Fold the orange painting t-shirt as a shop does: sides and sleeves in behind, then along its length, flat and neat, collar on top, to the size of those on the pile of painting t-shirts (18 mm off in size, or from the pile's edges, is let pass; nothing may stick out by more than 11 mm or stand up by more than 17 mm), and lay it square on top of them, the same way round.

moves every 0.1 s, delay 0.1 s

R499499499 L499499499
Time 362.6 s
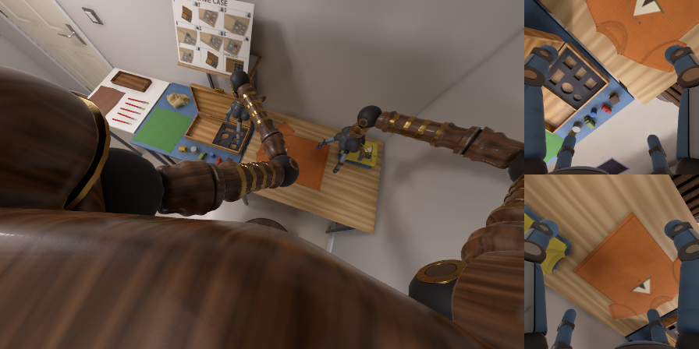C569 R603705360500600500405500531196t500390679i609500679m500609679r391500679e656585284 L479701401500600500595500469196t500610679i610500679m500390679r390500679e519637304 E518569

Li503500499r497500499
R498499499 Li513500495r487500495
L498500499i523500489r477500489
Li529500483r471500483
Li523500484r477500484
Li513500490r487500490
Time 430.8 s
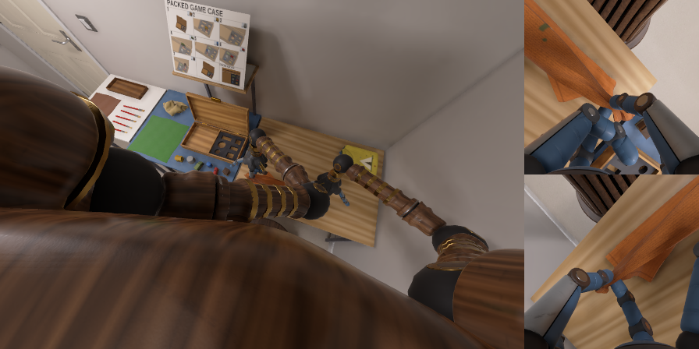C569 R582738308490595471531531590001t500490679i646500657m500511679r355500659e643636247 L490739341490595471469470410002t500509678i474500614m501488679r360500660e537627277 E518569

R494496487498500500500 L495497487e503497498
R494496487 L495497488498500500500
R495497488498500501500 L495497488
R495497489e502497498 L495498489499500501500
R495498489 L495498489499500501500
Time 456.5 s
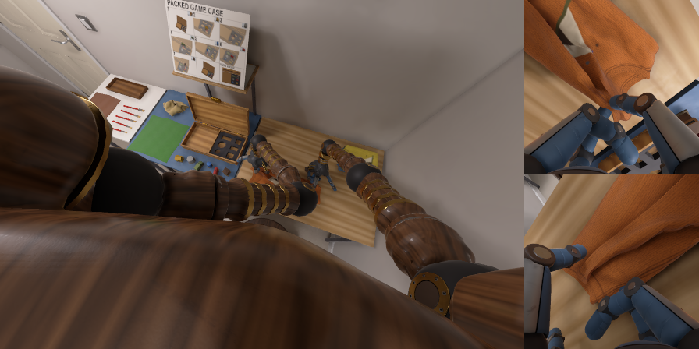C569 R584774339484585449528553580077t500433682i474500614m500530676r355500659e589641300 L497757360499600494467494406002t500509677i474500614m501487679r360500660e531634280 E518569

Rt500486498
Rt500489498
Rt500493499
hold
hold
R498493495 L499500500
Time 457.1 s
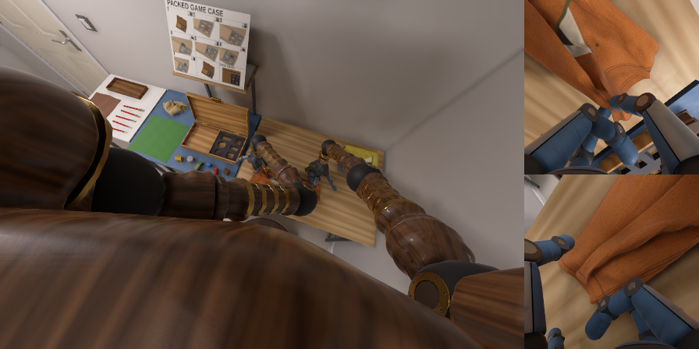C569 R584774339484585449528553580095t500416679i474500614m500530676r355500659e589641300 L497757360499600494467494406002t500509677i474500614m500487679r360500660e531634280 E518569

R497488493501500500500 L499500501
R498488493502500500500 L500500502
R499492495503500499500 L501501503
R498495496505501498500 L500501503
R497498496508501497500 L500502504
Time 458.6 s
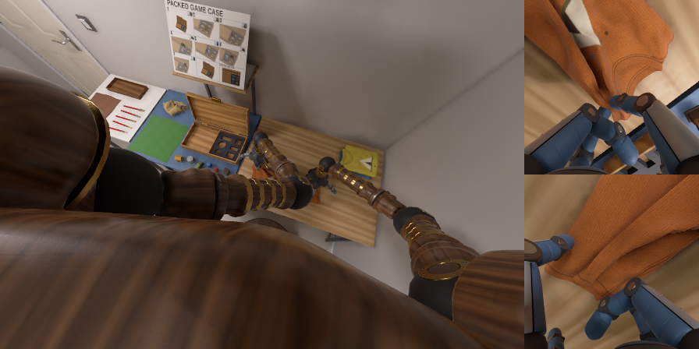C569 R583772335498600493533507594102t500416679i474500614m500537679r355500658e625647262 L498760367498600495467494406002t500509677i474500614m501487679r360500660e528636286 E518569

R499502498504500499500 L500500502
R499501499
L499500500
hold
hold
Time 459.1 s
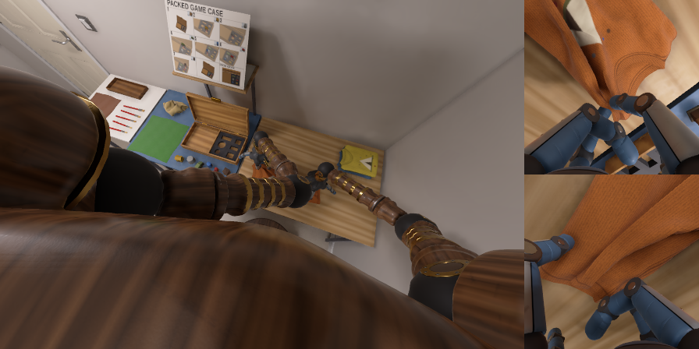C569 R583774335500600501532499595102t500416679i474500614m500537679r355500658e626648258 L499761368498600495467495406002t500509677i474500614m501487679r360500660e528636287 E518569

hold
R499501499
R499503499
R498505499
R499504499
R499503499
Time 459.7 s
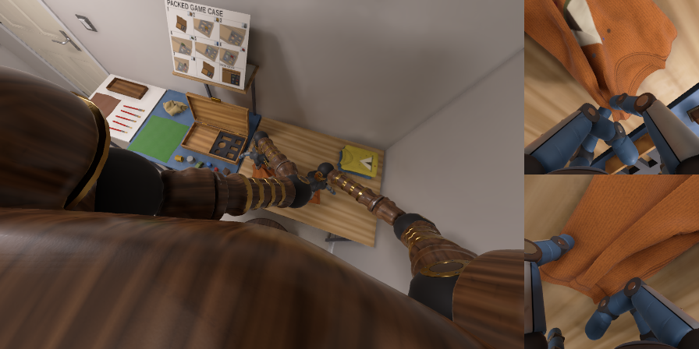C569 R583775335500600500533500595102t500416679i474500614m500537679r355500658e625648258 L499761368498600495467495406002t500509677i474500614m501487679r360500660e528636287 E518569

R499502499
hold
R499501499
R499502499
hold
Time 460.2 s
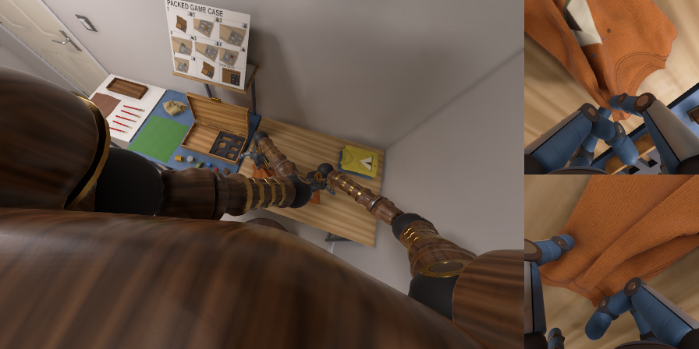C569 R583777335500600500533500595102t500416679i474500614m500537679r355500658e624649258 L499761368498600495467495406002t500509677i474500614m501487679r360500660e528636287 E518569

hold
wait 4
Rt500492500m500507500
Rt500500502m500510502
Rt500500502m500512503
Rt500500502m500512503
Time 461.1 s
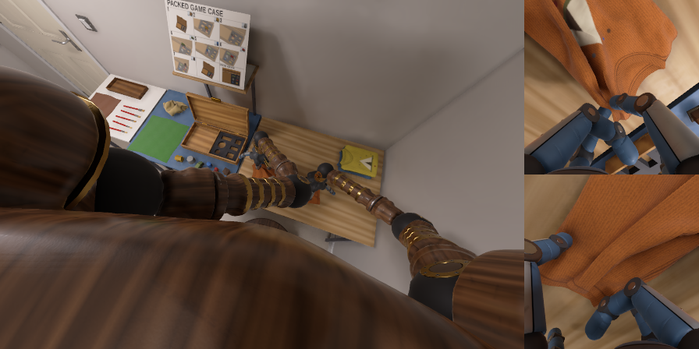C569 R583777335500600500533501595110t500413680i474500614m500542679r355500658e624649258 L499761368498600495467495406002t500509677i474500614m501487679r360500660e528636287 E518569

Rt500497501m500512502
R499502500t500496501m500513503
Rt500495500m500513502
Rt500495500m500513502
Rt500494500m500513502
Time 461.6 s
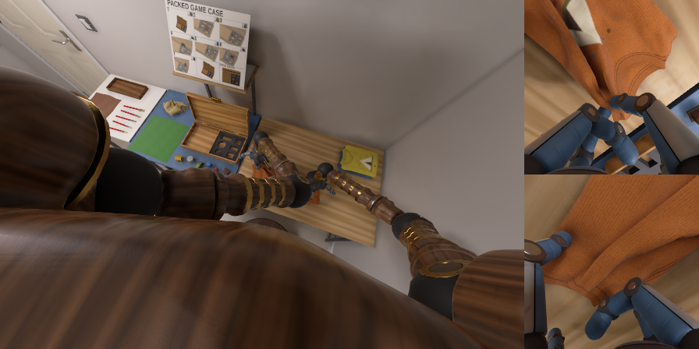C569 R583776335500600500533500595123t500410681i474500614m500552681r355500658e624649259 L499761368498600495467495406002t500509677i474500614m501487679r360500660e528636287 E518569

Rm500513501
Rt500495500m500513501
Rt500494500m500513501
Rt500494500m500513501
Rt500494499m500513500
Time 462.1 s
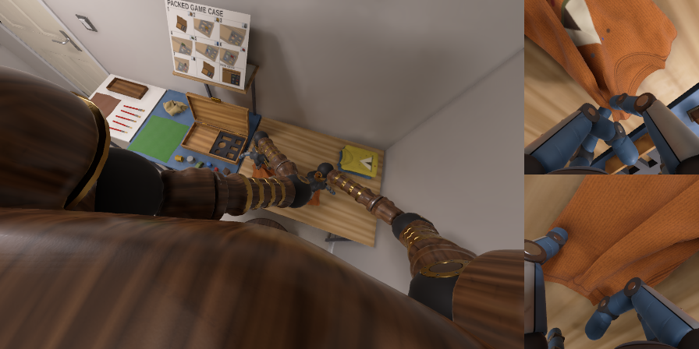C569 R583776335500600500533500595142t500403682i474500614m500564681r355500658e624649258 L499761368498600495467495406002t500509677i474500614m501487679r360500660e528636287 E518569

R499502498t500493499m500513500
R499502497500500499500t500493499m500513500
Rt500494499m500513499
R499501497t500494498m500513499
R499501497t500493498m500511499
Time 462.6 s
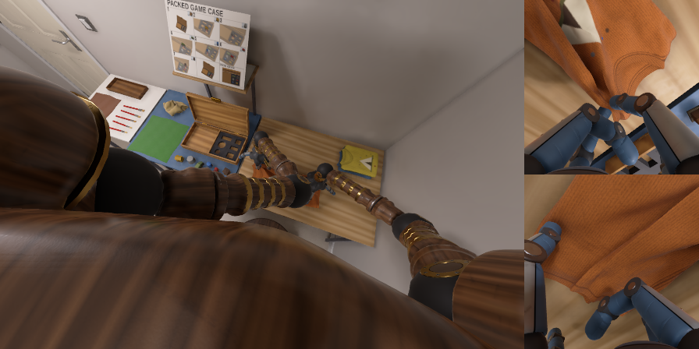C569 R583776335500600500533500595167t500393680i474500614m500579681r355500658e624649258 L499761368498600495467495406002t500509677i474500614m501487679r360500660e528636287 E518569

R499501497m500508500
R499501497t500495499m500506500
R500501497t500496498m500505500
R500501497t500497499m499505500
R500501497
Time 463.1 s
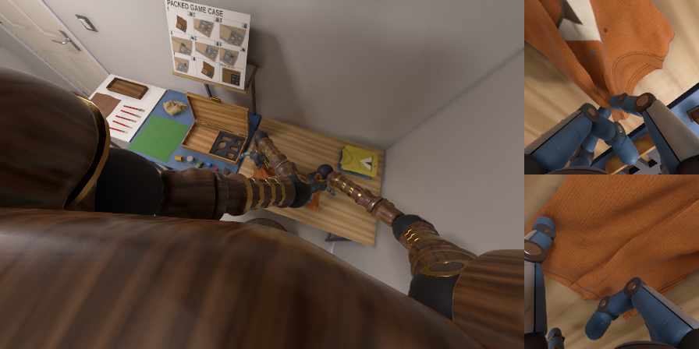C569 R583777333501600500533499595185t500385678i474500614m501589680r355500658e624649257 L499761368498600495467495406002t500509677i474500614m501487679r360500660e528636287 E518569

Rm499504500
R499501498m499504500
R499502498
Rm499504500
R499501498
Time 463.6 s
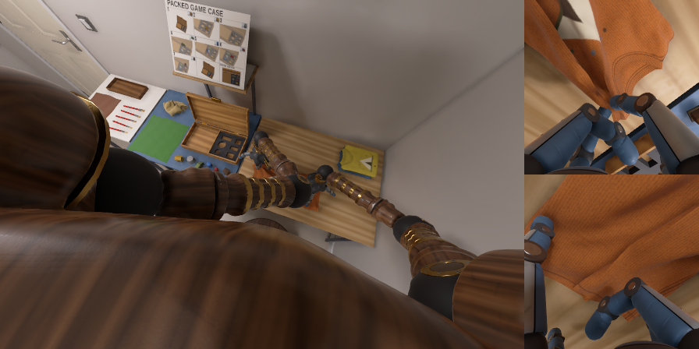C569 R583777333501600501533499595191t500384677i474500614m500594680r355500658e625649256 L499761368498600495467495406002t500509677i474500614m501487679r360500660e528636287 E518569

Rm500503500
Rm500503500
Rm500503500
Rm500503500
Rm500504500
Rt500489494m500506499
Rt500487493m500513496
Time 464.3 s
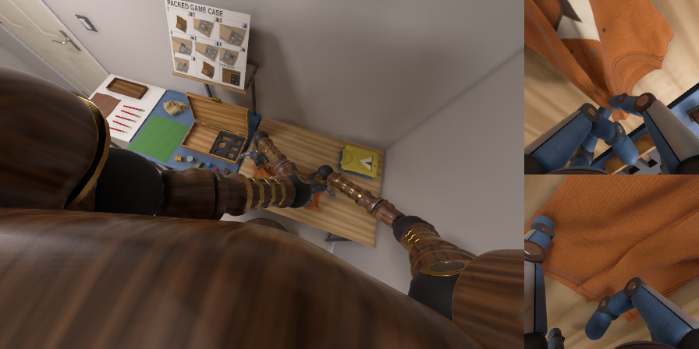C569 R583777332501600500533499594196t500384677i474500614m501599680r355500658e625649256 L499761368498600495467495406002t500509677i474500614m501487679r360500660e528636287 E518569

Rm499513496
Rm499513495
Rm500513495
Rm500512494
R499499499t500501500m500512494
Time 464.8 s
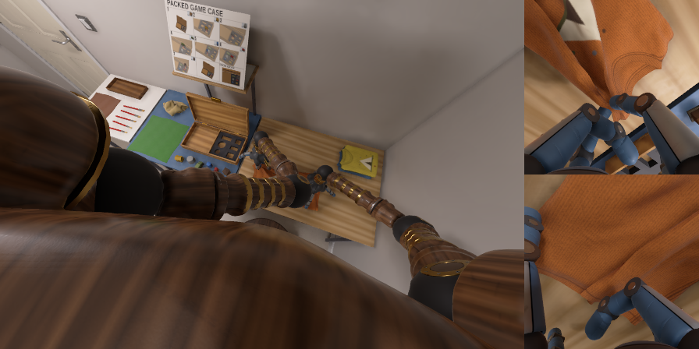C569 R583777332501600500533500595196t500371671i474500614m500618674r355500658e624649256 L499761368498600495467495406002t500509677i474500614m501487679r360500660e528636287 E518569

Rm500512493
Rt500501500m500512493
Rt500501500m500510494
hold
hold
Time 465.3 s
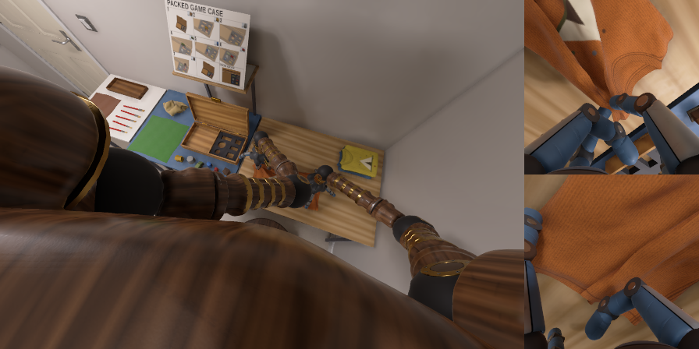C569 R583777332501600500533500595196t500373671i474500614m500635664r355500658e624649256 L499761368498600495467495406002t500509677i474500614m501487679r360500660e528636287 E518569

R499500500t500501500
R499501500t500501501
R499501500
R500501500
R500502499
R500502499
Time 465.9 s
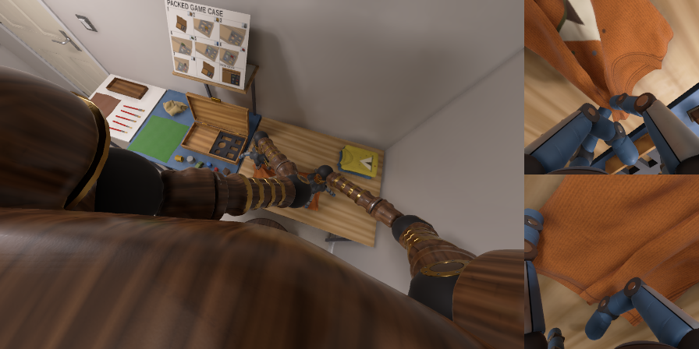C569 R583778332501600500533500595196t500374671i474500614m500636663r355500658e624649257 L499761368498600495467495406002t500509677i474500614m501487679r360500660e528636287 E518569

R500501500
R500501501
R500501500501500500500
R501501500
hold
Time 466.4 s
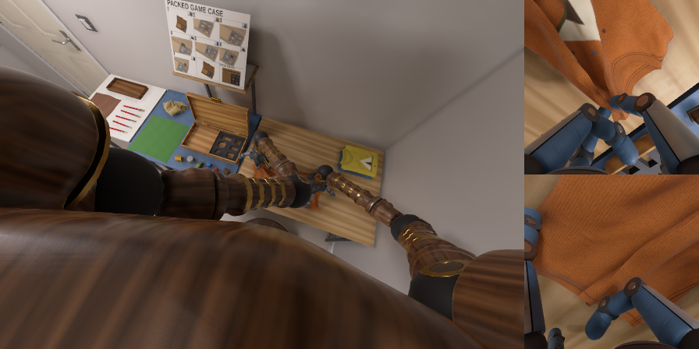C569 R583779333500600499533501594196t500372671i474500614m500636663r355500658e623650257 L499761368498600495467495406002t500509677i474500614m501487679r360500660e528636287 E518569

R500501500
R500501500
R501501500
hold
R500501500
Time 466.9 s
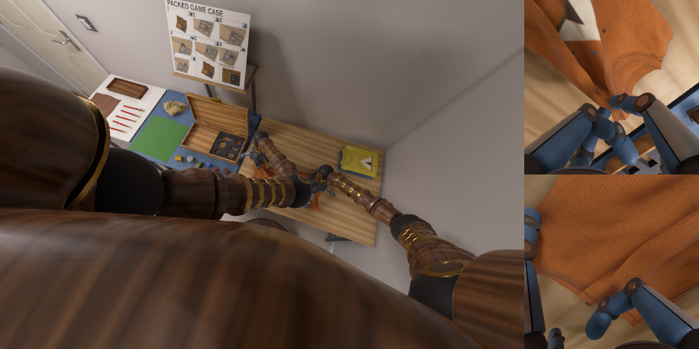C569 R584779333500600499533501594196t500371670i474500614m500636663r355500658e623650257 L499761368498600495467495406002t500509677i474500614m501487679r360500660e528636287 E518569

R500501500
hold
hold
R501497501
R502493501
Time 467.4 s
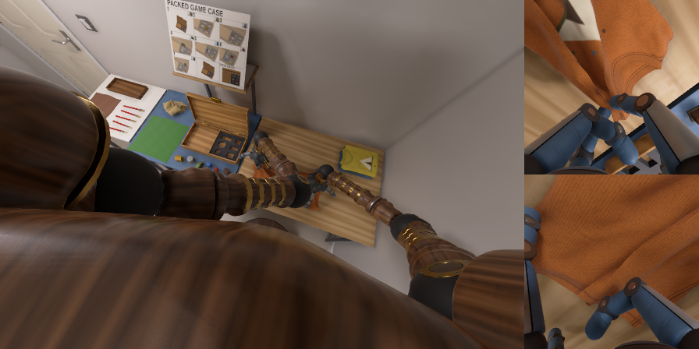C569 R584779333500600499533501594196t500371670i474500614m500636663r355500658e623650258 L499761368498600495467495406002t500509677i474500614m501487679r360500660e528636287 E518569

R502490502
R502488502
R502487502t500501500
R502487502501499500500
R501488502
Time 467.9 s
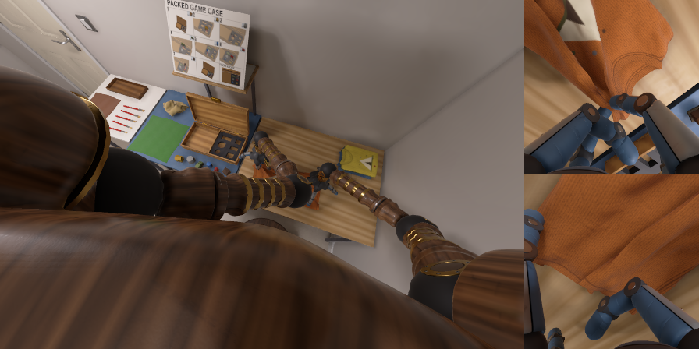C569 R586774335500600501533499595196t500375672i474500614m500636663r355500658e626648256 L499761368498600495467495406002t500509677i474500614m501487679r360500660e528636287 E518569

R501491502
R500495501
hold
hold
Rt500514506m500492506
Rt500518508m500489507
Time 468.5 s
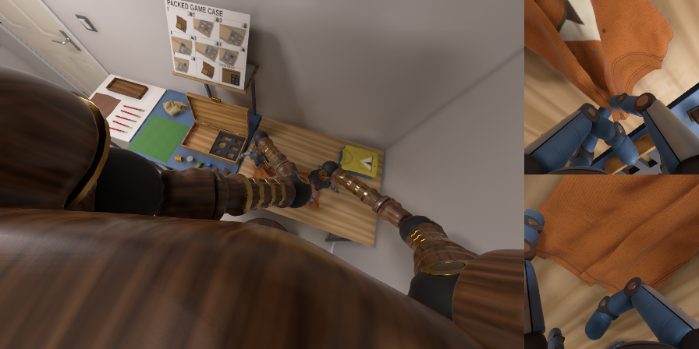C569 R586771335500600501532499595196t500375672i474500614m500636663r355500658e628646256 L499761368498600495467495406002t500509677i474500614m501487679r360500660e528636287 E518569

Rt500516507m500488507
Rt500512504m500488507
Rt500508502m500488506
Rt500506501m500488506
Rt500506500m500487505
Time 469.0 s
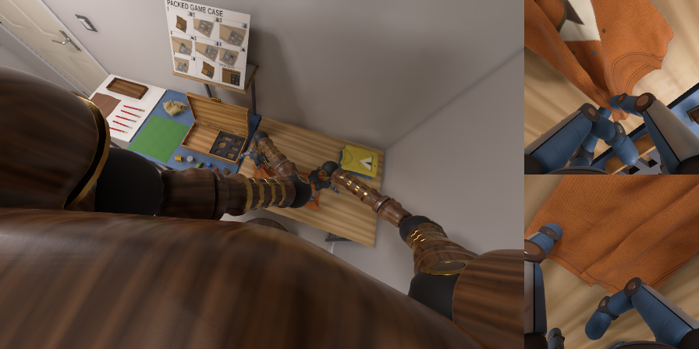C569 R586771336500600501532499595196t500397681i474500614m500620674r355500658e628647256 L499761368498600495467495406002t500509677i474500614m501487679r360500660e528636287 E518569

Rt500506501m500487505
Rt500507500m500487504
Rt500508500m500487504
Rt500507500m500487504
Rt500508500m500487503
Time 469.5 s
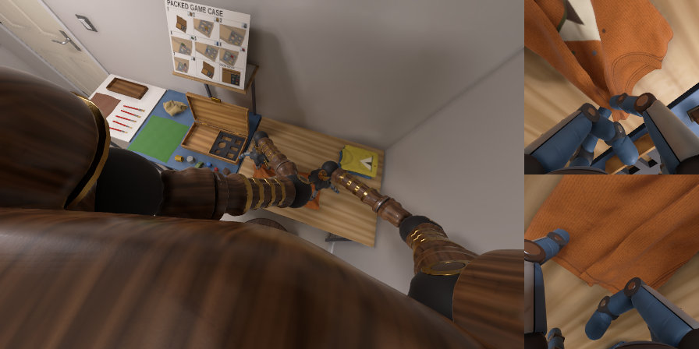C569 R586771336500600501532499595173t500408681i474500614m500600681r355500658e628647256 L499761368498600495467495406002t500509677i474500614m501487679r360500660e528636287 E518569

Rt500509499m500487502
Rt500508499m500487502
R499499500t500508498m500489501
R500499501t500506498m500491500
R500500501t500504499
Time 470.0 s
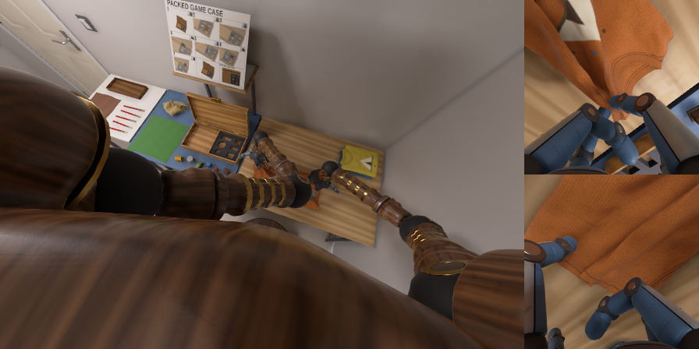C569 R586771336500600501532499595141t500421680i474500614m500581685r355500658e628647256 L499761368498600495467495406002t500509677i474500614m501487679r360500660e528636287 E518569

R500500501m500495500
R500500501m500495499
R501500501
R501500501m500496499
R500499501m500496499
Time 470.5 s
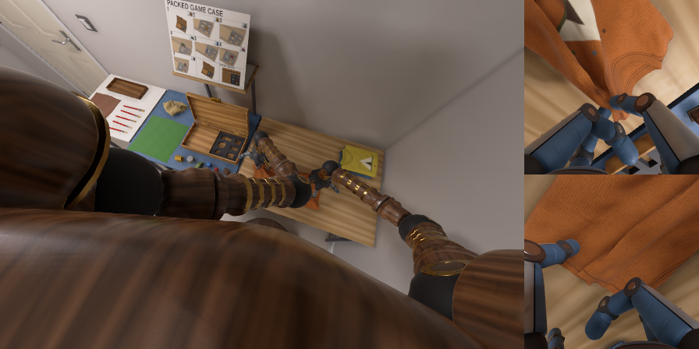C569 R587771337500600501532499595128t500425679i474500614m500572683r355500658e628647257 L499761368498600495467495406002t500509677i474500614m501487679r360500660e528636287 E518569

R500499501m500496499
R500500501m500496499
R500500501m500496499
R500499501m500496499
Rm500497499
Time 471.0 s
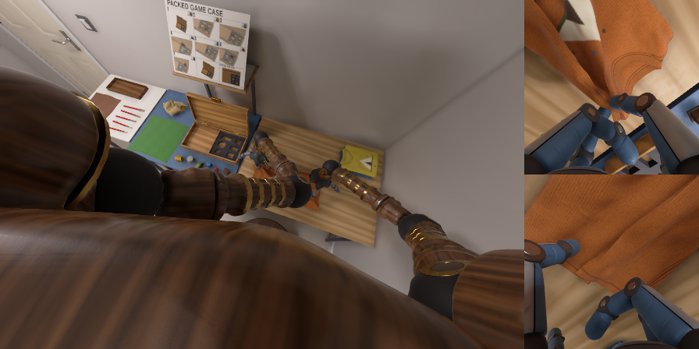C569 R588772337500600501532499595122t500425679i474500614m500567682r355500658e627646257 L499761368498600495467495406002t500509677i474500614m501487679r360500660e528636287 E518569

Rm500497498
Rm500497498
Rm500497498
Rm500498499
R499500500
R499503500m500499500
R499506499
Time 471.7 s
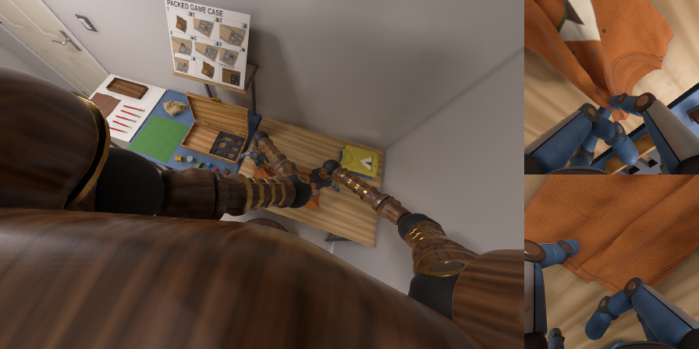C569 R588772338500600501532499595116t500425679i474500614m500560679r355500658e627646257 L499761368498600495467495406002t500509677i474500614m501487679r360500660e528636287 E518569

R499507499
R499508499
R499508499
R498506500
R499504500
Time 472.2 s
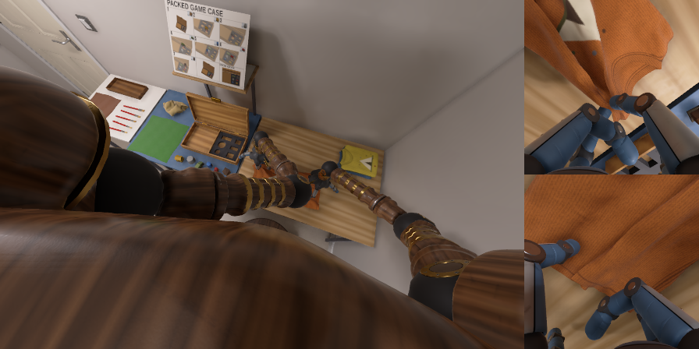C569 R588776338500600501532499595115t500425679i474500614m500560679r355500658e625648258 L499761368498600495467495406002t500509677i474500614m501487679r360500660e528636287 E518569

R499502499
hold
R499501499
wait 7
Rm500511500
Rm500513501
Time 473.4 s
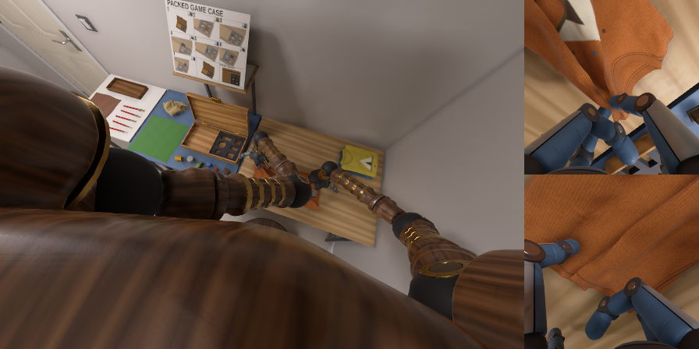C569 R588777338500600501532499595115t500425679i474500614m500559679r355500658e624648259 L499761368498600495467495406002t500509677i474500614m501487679r360500660e528636287 E518569

hold
Rm500513500
Rm500513500
Rm500512500
Rm500509500
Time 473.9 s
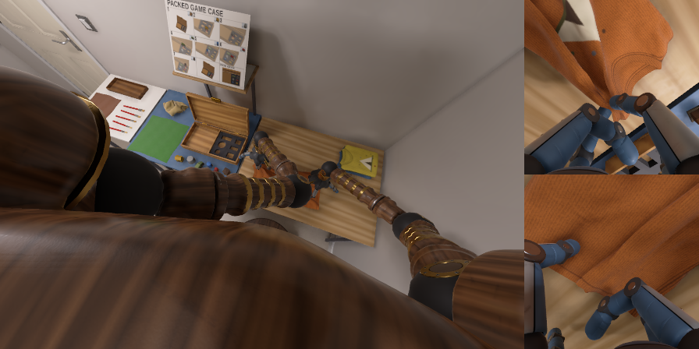C569 R588777338500600501532499595129t500425679i474500614m500573679r355500658e624648259 L499761368498600495467495406002t500509677i474500614m501487679r360500660e528636287 E518569

Rm500507500
Rm500506501
Rm500505501
Rm500505501
Rm500506500
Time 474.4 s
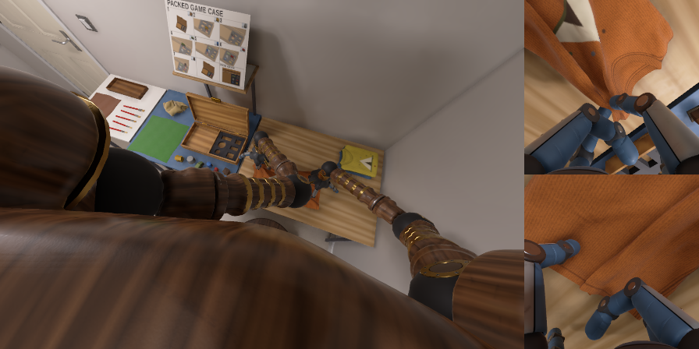C569 R588777338500600501532499595136t500425679i474500614m500581679r355500658e624648259 L499761368498600495467495406002t500509677i474500614m501487679r360500660e528636287 E518569

Rm500506500
hold
Rm500505500
hold
R499500499
Rm500505500
R499501500
Rm500504501
hold
R499501499m500505500
Rm500506500
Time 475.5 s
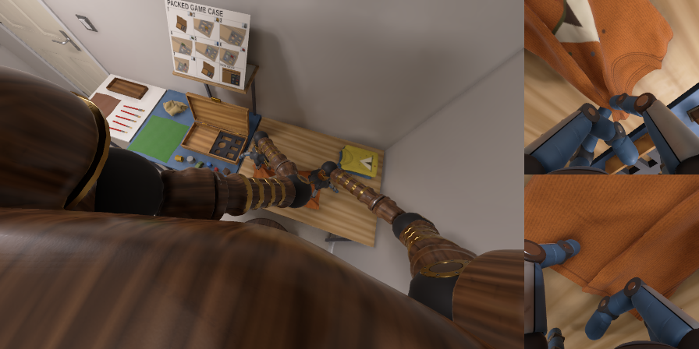C569 R588777338500600501532499595141t500426679i474500614m500586680r355500658e624648259 L499761368498600495467495406002t500509677i474500614m501487679r360500660e528636287 E518569

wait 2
Rm500505500
Rm500505500
Rm500506500
hold
Rm500506500
Rm500506500
hold
Rm500506500
Rm500506499
Rm500506499
Rm500506499
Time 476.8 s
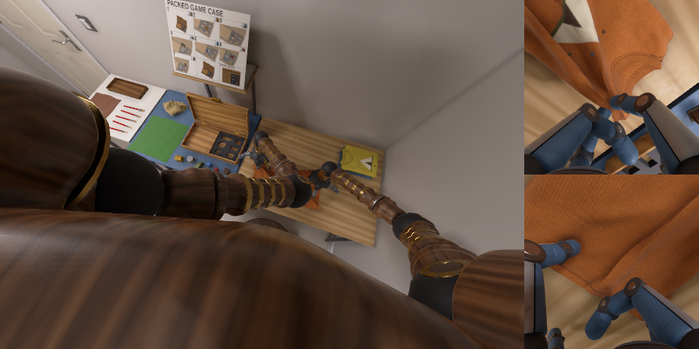C569 R588777338500600501532499595151t500426679i474500614m500596681r355500658e624648258 L499761368498600495467495406002t500509677i474500614m501487679r360500660e528636287 E518569

hold
Rm500505499
Rm500505499
hold
Rm500504500
Rm500504500
Rm500504499
Rm500505499
Rm500506499
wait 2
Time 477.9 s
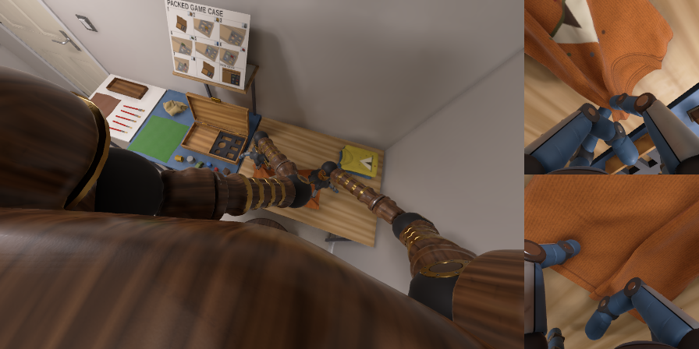C569 R588777338500600501532499595163t500426679i474500614m500608680r355500658e624648259 L499761368498600495467495406002t500509677i474500614m501487679r360500660e528636287 E518569

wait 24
R500498500
R500495501
R500493502
R501491503
R501490503
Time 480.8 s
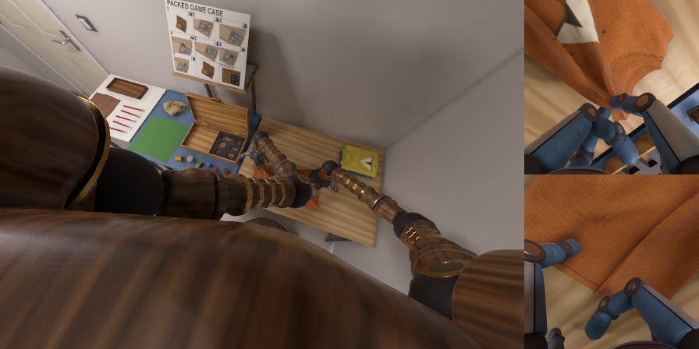C569 R589775339500600501532499595165t500425679i474500614m500609679r355500658e625648258 L499761368498600495467495406002t500509677i474500614m501487679r360500660e528636287 E518569

R500490503499501500500
R499494501
hold
R499499499
Rt500507500m500502498
Rt500515501m500492503
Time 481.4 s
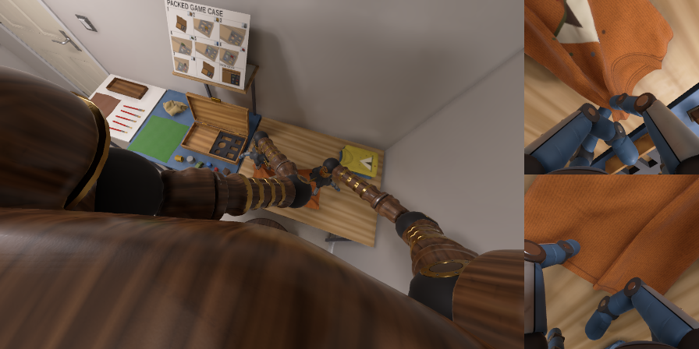C569 R589772340500600500533500594165t500425679i474500614m500609679r355500658e626647259 L499761368498600495467495406002t500509677i474500614m501487679r360500660e528636287 E518569

Rt500515501m500487504
Rt500514500m500487504
Rt500514499m500487503
Rt500514499m500487503
Rt500512499m500487502
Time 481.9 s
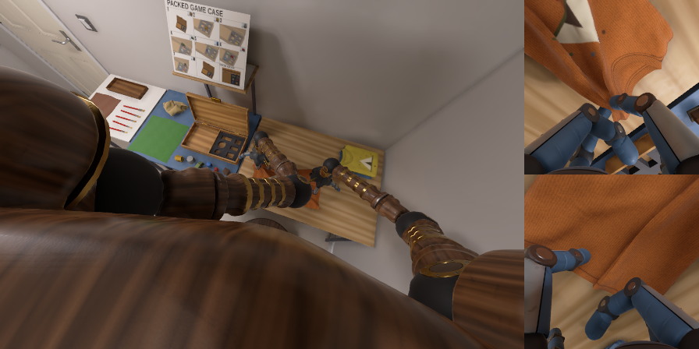C569 R589772340500600500533500594130t500446680i474500614m500596683r355500658e626647259 L499761368498600495467495406002t500509677i474500614m501487679r360500660e528636287 E518569

Rm500487502
Rm500487501
Rm500487501
Rm500487500
Rm500487500
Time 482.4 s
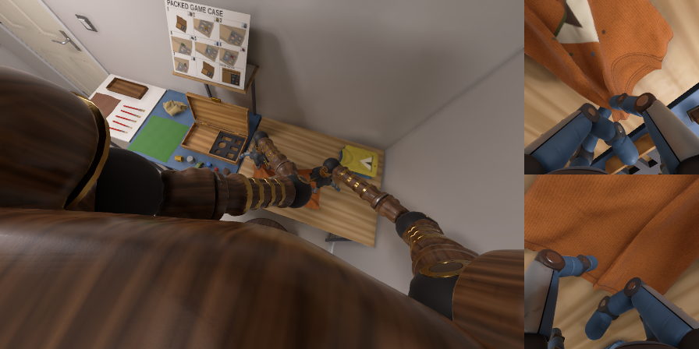C569 R589772340500600500533500594098t500458679i474500614m500576686r355500658e626647259 L499761368498600495467495406002t500509677i474500614m501487679r360500660e528636287 E518569

Rm500487499
Rm500487499
R499499500m500488498
R500499501m500491498
R500499502m500493498
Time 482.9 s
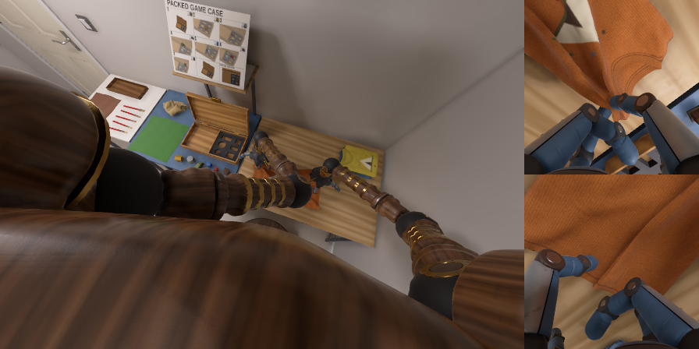C569 R589772340500600500533500594079t500458679i474500614m500556685r355500658e626647259 L499761368498600495467495406002t500509677i474500614m501487679r360500660e528636287 E518569

R501498503m500494498
R501498504m500495498
R502498505m500496498
R502498505m500496498
R503498504m500496498
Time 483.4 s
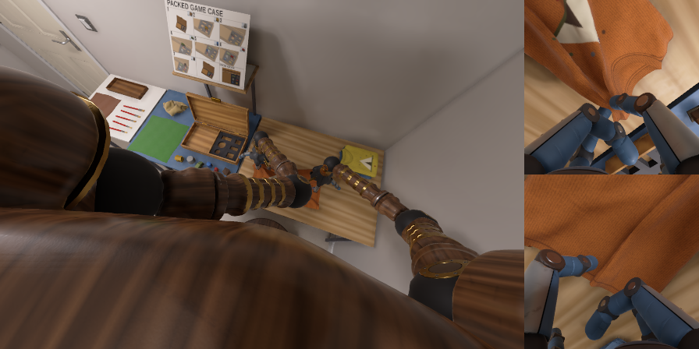C569 R590772342500600500533500595069t500458679i474500614m500547682r355500658e626646261 L499761368498600495467495406002t500509677i474500614m501487679r360500660e528636287 E518569

R502498503m500497498
R501498503
R500499502
hold
hold
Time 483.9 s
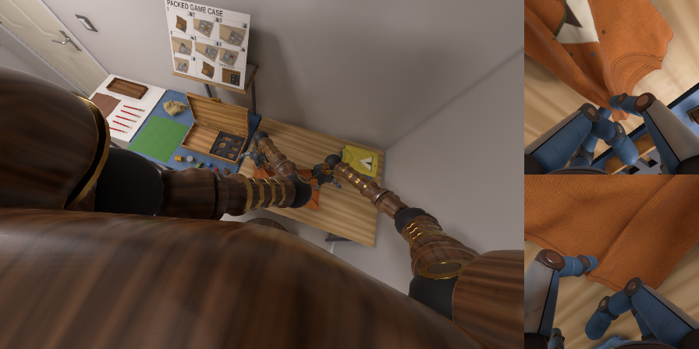C569 R592771344500600500533500594065t500458679i474500614m500543679r355500658e625646262 L499761368498600495467495406002t500509677i474500614m501487679r360500660e528636287 E518569

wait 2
R499500499
R499503500
R499507500
R499509499
R498508499
